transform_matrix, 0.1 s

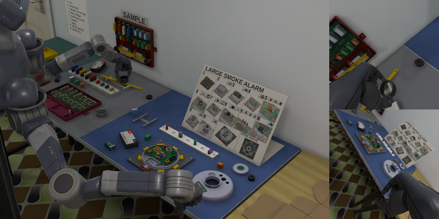R 496 -492 112, 0 0 -100, 50 86 0, 7, tips 15 31 125, 16 62 125, 6 44 74, -10 40 66, -21 39 60. L 485 468 86, 2 1 -100, -87 -48 -2, 25, tips 15 -19 124, 15 -74 125, 6 -44 65, -10 -42 57, -21 -41 52. Base. Camera 209 -1402 1070, 21 82 -53, 97 -25 -1
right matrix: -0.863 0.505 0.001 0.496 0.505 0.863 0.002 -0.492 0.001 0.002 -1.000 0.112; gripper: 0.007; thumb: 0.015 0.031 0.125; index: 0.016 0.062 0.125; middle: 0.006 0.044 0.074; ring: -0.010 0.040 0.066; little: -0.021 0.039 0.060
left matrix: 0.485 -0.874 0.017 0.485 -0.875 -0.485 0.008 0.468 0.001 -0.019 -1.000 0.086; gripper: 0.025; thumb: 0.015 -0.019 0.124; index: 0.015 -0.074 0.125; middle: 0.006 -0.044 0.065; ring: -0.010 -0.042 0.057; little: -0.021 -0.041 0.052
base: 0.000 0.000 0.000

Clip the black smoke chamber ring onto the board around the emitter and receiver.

right gripper: 0.006; thumb: 0.015 0.032 0.125
left matrix: 0.476 -0.879 0.016 0.489 -0.880 -0.476 0.008 0.415 0.001 -0.018 -1.000 0.085; gripper: 0.010; thumb: 0.015 -0.025 0.123; index: 0.015 -0.068 0.124; ring: -0.010 -0.041 0.058
